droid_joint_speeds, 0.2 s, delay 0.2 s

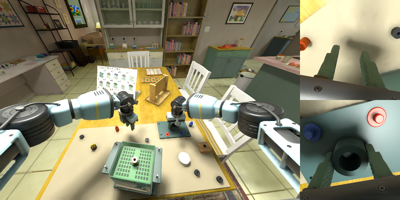R joints 102 26 -107 66 -89 67 42, 586 -208 42, -1 0 -100, 1 100 0, 52. L joints 106 15 -103 71 -90 75 11, 563 80 107, 0 0 -100, -71 -71 0, 36. Torso joints 452. Base. Camera 172 -8 619, 78 -7 -62, -9 -100 0

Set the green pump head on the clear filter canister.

[0.11, 0.07, 0.02, 0.14, 0.02, 0.10, 0.01, 0.62, 0.00, 0.01, 0.00, 0.01, 0.00, 0.00, 0.01, 0.67, 0.000, 0.000, 0.000, 0.00]
